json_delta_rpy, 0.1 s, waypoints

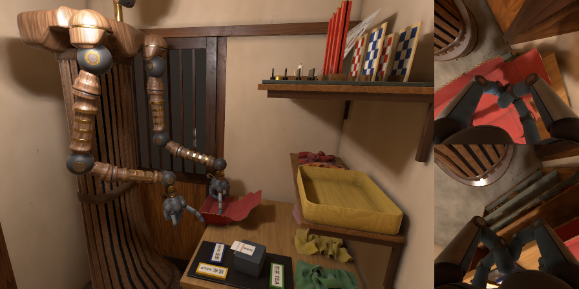R 326 -24 842, 18 4 -98, 96 19 18, 117, tips 0 -2 97, 7 5 112, 1 135 164, -13 3 115. L 473 312 844, -5 18 -98, -28 94 19, 115, tips 0 -8 132, -5 -5 148, -1 -143 159, -4 0 167. Base. Camera 815 -1073 1624, -25 93 -26, 97 26 2

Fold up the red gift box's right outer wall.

{"right": {"position": {"x": 11.0, "y": 16.6, "z": 42.4}, "rotation": {"roll": -1.6, "pitch": 6.5, "yaw": 8.7}, "grip": 0.67, "thumb": {"thumb_x": 0.0, "thumb_y": -6.8, "thumb_z": 65.6}, "index": {"index_x": 5.5, "index_y": -2.7, "index_z": -84.7}, "middle": {"middle_x": -1.7, "middle_y": 8.2, "middle_z": -5.7}, "ring": {"ring_x": -1.2, "ring_y": -0.5, "ring_z": -91.1}}, "left": {"position": {"x": -3.9, "y": 3.1, "z": -7.7}, "rotation": {"roll": 4.3, "pitch": 2.0, "yaw": -0.2}, "grip": 0.63, "thumb": {"thumb_x": 0.0, "thumb_y": 19.5, "thumb_z": 33.2}, "index": {"index_x": 17.1, "index_y": 2.8, "index_z": -121.0}, "middle": {"middle_x": 4.0, "middle_y": 11.0, "middle_z": 8.0}, "ring": {"ring_x": 10.9, "ring_y": 0.2, "ring_z": -8.8}}, "base": {"forward": 0.5, "left": 0.0, "turn_left": 0.0}}
